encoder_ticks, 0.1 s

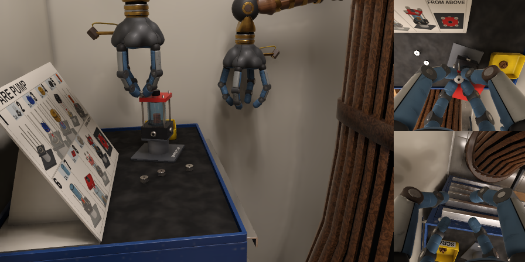R joints -9 -44 15 121 10 -78 -61, 200 -330 103, 0 0 -100, 54 84 0, 62, tips 0 -40 179, 41 0 179, -1 41 178, -40 0 179. L joints -1 69 -117 81 70 -62 -132, 516 -162 190, 0 0 -100, 71 -70 0, 17, tips 0 18 179, 19 0 179, 0 -19 179, -18 0 179. Torso joints 845. Base. Camera 490 804 382, -11 -94 -31, -99 13 -2
1942,1546,2214,3423,2166,1164,1356,62,0,-40,179,41,0,179,-1,41,178,-40,0,179,2038,2828,715,2975,2843,1345,547,17,0,18,179,19,0,179,0,-19,179,-18,0,179,845,0,0,2048

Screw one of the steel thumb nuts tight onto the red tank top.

1942,1546,2214,3424,2165,1163,1356,62,0,-41,179,41,0,179,-1,41,178,-40,0,179,2052,2810,743,2981,2822,1315,793,20,0,19,179,21,0,179,0,-21,179,-19,0,178,845,0,0,2048
